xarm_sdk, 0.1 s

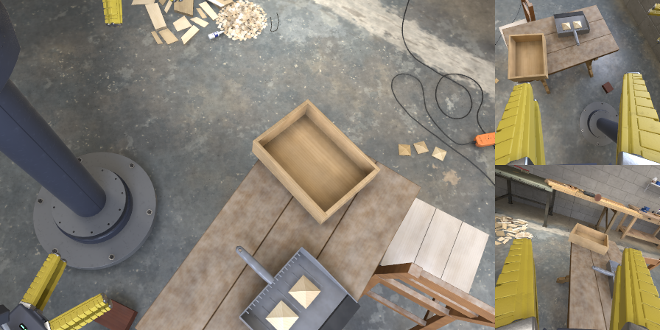R 454 -334 1054, 36 93 -11, 92 -33 20, 110. L 436 148 1259, 48 -48 -73, -57 -81 15, 110. Camera 774 -370 1926, -9 38 -92, 96 29 2
right.set_servo_cartesian([453.9, -334.2, 1054.0, 119.8, -76.9, 129.7])
right.set_gripper_position(849)
left.set_servo_cartesian([435.5, 147.9, 1258.9, 168.1, -41.6, -27.3])
left.set_gripper_position(849)

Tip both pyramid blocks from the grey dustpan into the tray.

right.set_servo_cartesian([488.2, -295.7, 1027.0, 185.0, -78.0, 61.2])
right.set_gripper_position(850)
left.set_servo_cartesian([435.7, 148.0, 1258.9, 168.1, -41.6, -27.3])
